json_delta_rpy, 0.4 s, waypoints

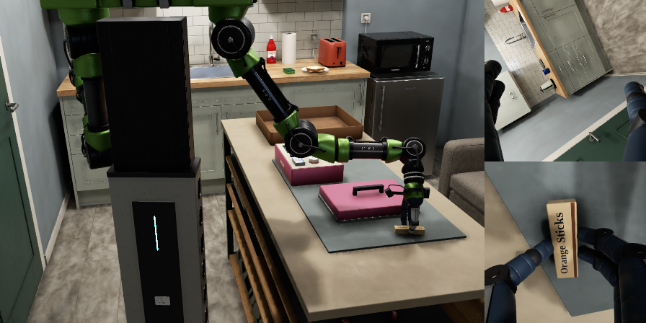R -28 -769 35, 0 0 -100, 100 -3 0, 22, tips 0 -20 145, 12 19 146, -12 19 147. L 499 349 307, 89 -10 -45, -36 45 -81, 126, tips 0 75 145, 12 -74 147, -12 -74 147. Base. Camera -1432 -330 827, 92 5 -38, 5 -100 -2

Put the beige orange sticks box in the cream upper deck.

{"right": {"position": {"x": 110.7, "y": 70.8, "z": 100.8}, "rotation": {"roll": 0.0, "pitch": -0.2, "yaw": 20.2}, "grip": 0.06, "thumb": {"thumb_x": 0.0, "thumb_y": 7.8, "thumb_z": -2.4}, "index": {"index_x": 0.0, "index_y": -6.4, "index_z": -1.8}, "middle": {"middle_x": 0.0, "middle_y": -7.5, "middle_z": -2.3}}, "left": {"position": {"x": 0.3, "y": 0.5, "z": -0.3}}}
